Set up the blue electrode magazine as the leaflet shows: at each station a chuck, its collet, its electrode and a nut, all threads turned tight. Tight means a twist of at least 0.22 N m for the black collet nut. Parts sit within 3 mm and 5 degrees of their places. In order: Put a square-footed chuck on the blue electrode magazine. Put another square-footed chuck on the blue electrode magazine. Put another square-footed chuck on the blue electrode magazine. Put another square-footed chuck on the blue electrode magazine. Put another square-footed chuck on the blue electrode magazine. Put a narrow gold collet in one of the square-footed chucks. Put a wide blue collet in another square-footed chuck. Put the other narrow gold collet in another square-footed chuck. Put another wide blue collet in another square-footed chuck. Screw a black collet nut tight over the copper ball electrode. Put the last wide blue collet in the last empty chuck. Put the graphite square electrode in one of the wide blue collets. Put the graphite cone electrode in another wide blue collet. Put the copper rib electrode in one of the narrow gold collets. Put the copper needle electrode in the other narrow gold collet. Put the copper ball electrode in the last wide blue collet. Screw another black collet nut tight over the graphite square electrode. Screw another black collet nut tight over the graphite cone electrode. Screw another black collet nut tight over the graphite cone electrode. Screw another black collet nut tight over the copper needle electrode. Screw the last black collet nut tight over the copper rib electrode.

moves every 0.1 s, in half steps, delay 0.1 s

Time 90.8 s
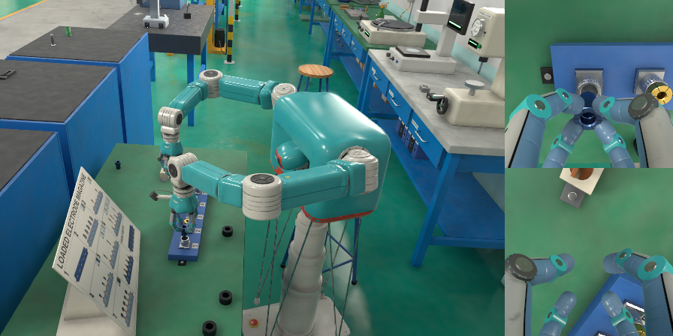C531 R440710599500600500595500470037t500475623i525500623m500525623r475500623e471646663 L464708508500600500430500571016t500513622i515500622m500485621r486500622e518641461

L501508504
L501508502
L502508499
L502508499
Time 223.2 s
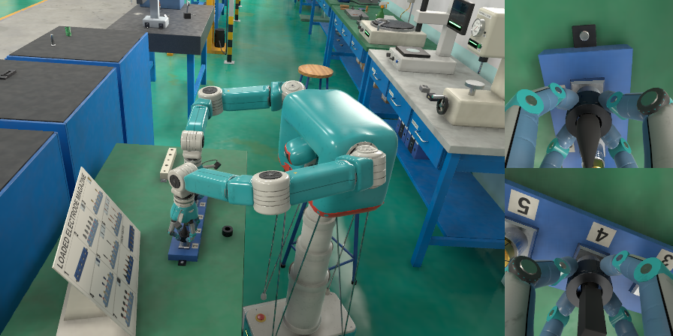C531 R463715566500600500452500412031t500478623i522500623m500523623r478500623e473654637 L464716508500600500418500443028t500520621i521500621m500479622r479500621e524645470

R501498502502618499500t500512495i483500492m500484493r518500492 L504500500498618501500
R500498500502618499500t500513494i481500491m500482492r520500491 L504500499500618500500
R501498502500620500500i482500491m500483492r519500491 L504500499500616500500
R501498502500620500500t500512495i482500492 L504500499498616501500
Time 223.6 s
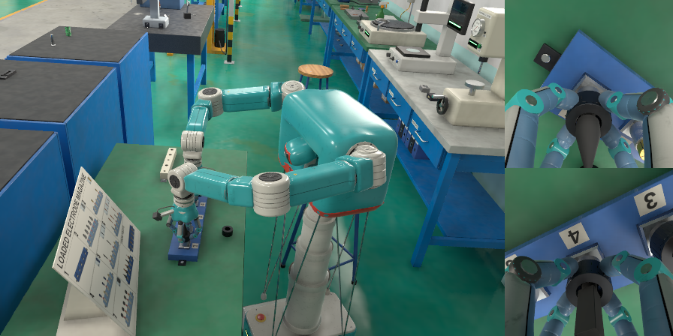C531 R463715566500600500402500478030t500479622i521500622m500522622r478500623e473655637 L464716508500600500403500526028t500520621i521500621m500479622r479500621e524646470

R501498502502618499500 L504500499498616501500
R501498502502618499500t500514493i480500490m500481491r521500490 L504500499498616501500
R501498502502620499500t500516492i478500488m500479489r523500488 L504500499498616501500
R501498502502620499500t500517491i476500486m500477488r525500486 L504500499498616501500
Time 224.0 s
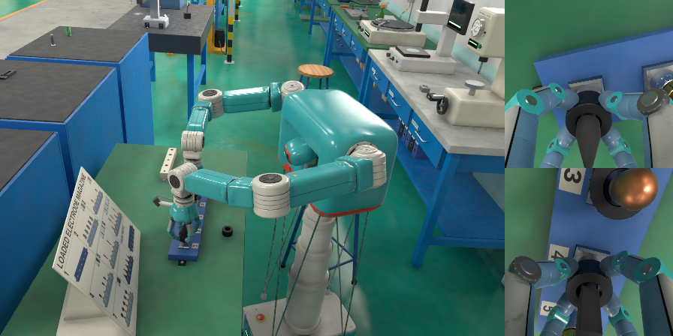C531 R463715566500600500421500562030t500479623i521500622m500522622r478500623e474657637 L464716508500600500457500590028t500520621i521500621m500479621r479500621e524646470

R501498502502618499500i476500487e503516503 L503500497498616501500
R501498502502618499500t500517491i476500487 L503500497498616501500
R503498501502620499500t500518491i475500486m500476487r526500485 L501500497498616501500
R503498501502620499500m500475487r527500485 L501500497498616501500
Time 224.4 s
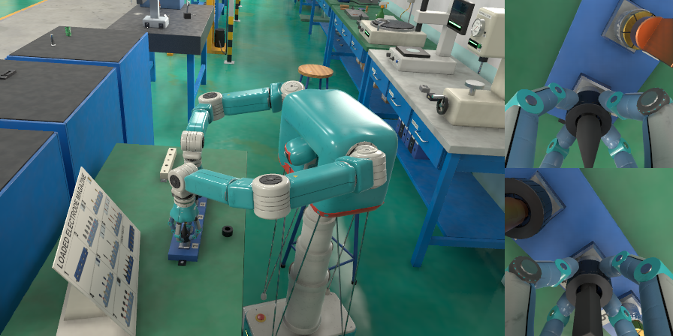C531 R463715566500600500498500600029t500479622i521500622m500522622r478500622e474660637 L465716508500600500540500591028t500520621i521500621m500479621r479500621e525647470

R503496501502620499500 L501500497498616501500
R503496501500618500500 L501500497498616501500
R503498501500618500500 L501500497498616501500
R503498501501618497500t500515493i478500489m500479490r523500488e506522498 L501500497498616501500
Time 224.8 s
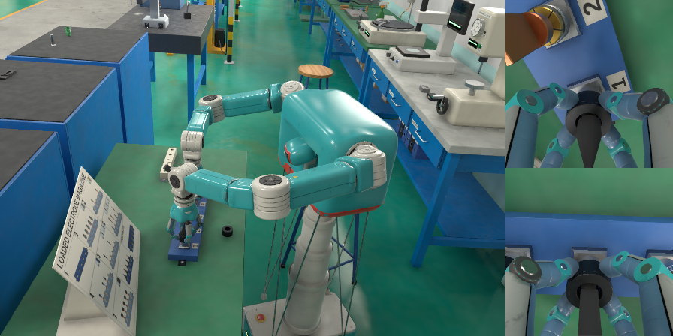C531 R463716566500600500576500565029t500479622i521500622m500522622r479500622e475662637 L465716508500600500596500529028t500520621i521500621m500479622r479500621e525648470

R502496499501620497500t500517491i476500487m500477488r525500486 L501500497498608501500
R502496499502620499500t500518491i475500486m500476487r526500485 L502500499500568500500
R502496499502618499500t500515493i478500489m500479490r523500488 L502500499500524500500
R502496499502618499500t500512495i483500492m500483493r519500492
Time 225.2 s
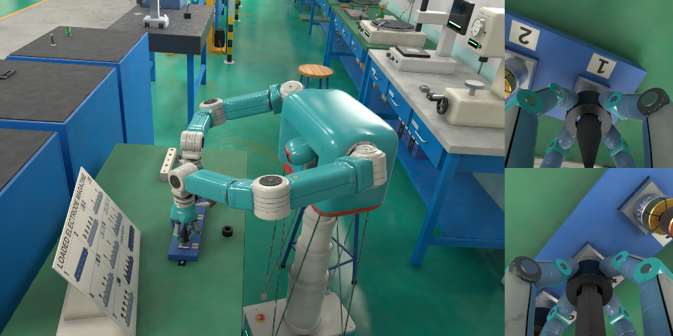C531 R463716566500600500598500481029t500479622i521500622m500522622r479500622e476666636 L465716508500600500591500459028t500520621i521500621m500479622r479500621e525648470

R502496499500620500500
R502496499500620500500
R502498499499610498500m500483492r518500491
R500498500499570498500
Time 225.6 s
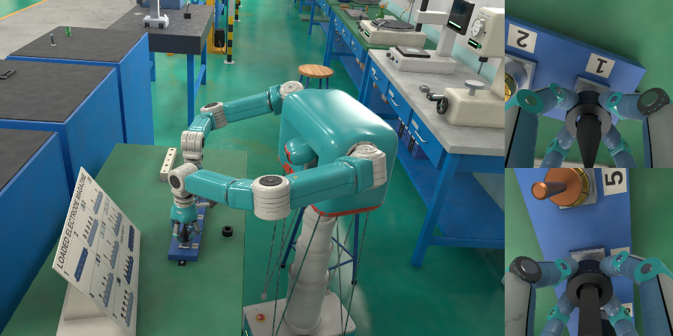C531 R463716566500600500548500412030t500479623i521500622m500522623r478500623e477670636 L465716508500600500590500457028t500520621i521500621m500479622r479500621e525648470

hold
Rt500511495i484499493m500485493r517499492
Rt500512495i483499493m500484493
Rt500511495i484499493m500485493 L502496499500500500500
Rr516499493
hold
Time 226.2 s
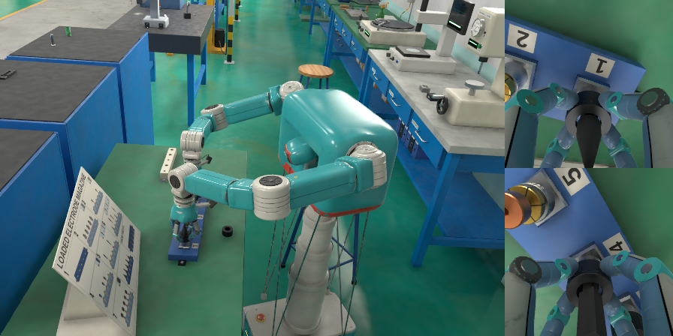C531 R463716566500600500519500402030t500479623i522500623m500522623r479500623e477671636 L465716508500600500590500457028t500520621i521500621m500479622r479500621e524648470

hold
Rt500509496i486499494m500487495r514499494 L500498500t500476485i467499478m500535474r534500475
Rt500504499i494500498m500495498r506500498 L502500499501498502500t500489495i484500493m500517492r516500492
Rt500499500i501500500m500501500r499500500 L502500499t500501500i500500501m500500501r500500501
R502498499500492500500t500498500i502500500m500502500r498500500 L502500499500492500500t500502500i501500500m500498500r498500500
R502498499500450500500t500497500i503500500m500503500r497500500 L502500499500454500500t500503500i502500500m500498500r498500500
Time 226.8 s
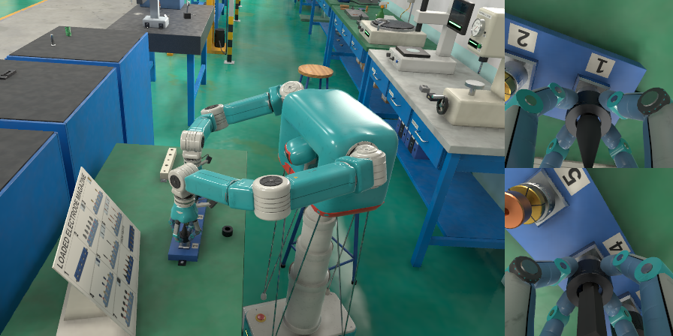C531 R463716566500600500519500402032t500478623i523500623m500523623r478500623e477671636 L465716508500600500591500458030t500521622i522500622m500478622r478500622e525648469

R502498499501408502500t500496500i504500500m500504500r496500500 L502500499500414500500t500503500i503500499m500497499r497500499
R502496499499388503500t500494500i506500500m500505500r494500500 L500498500502394499500t500503500r497500500
R503496501498382501500 L500496500502390499500i502500499m500498499
R503496501498380501500m500503500 L503496501500388500500m500499500
